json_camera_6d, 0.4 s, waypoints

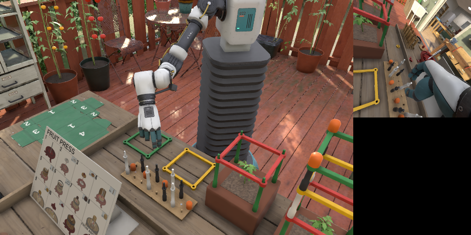R -77 86 971, 3 83 56, 17 55 -82, 30, tips 15 24 125, 24 70 126, 7 69 125, -10 40 66, -21 39 60. Base. Camera 869, 0 -81 -59
{"arm": {"position": [-0.077, 0.086, 0.971], "rotation": [0.985, -0.122, 0.126, 0.172, 0.550, -0.817], "gripper": 0.030, "thumb": [0.015, 0.024, 0.125], "index": [0.024, 0.070, 0.126], "middle": [0.007, 0.069, 0.125], "ring": [-0.010, 0.040, 0.066], "little": [-0.021, 0.039, 0.060]}, "base": [0.000, 0.000, 0.000]}

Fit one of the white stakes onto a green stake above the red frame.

{"arm": {"position": [-0.203, 0.114, 1.025], "rotation": [0.988, 0.092, -0.127, -0.157, 0.581, -0.799], "gripper": 0.031, "thumb": [0.015, 0.023, 0.125], "index": [0.024, 0.070, 0.125], "middle": [0.007, 0.069, 0.125], "ring": [-0.010, 0.040, 0.066], "little": [-0.021, 0.039, 0.060]}, "base": [0.000, 0.000, 0.000]}
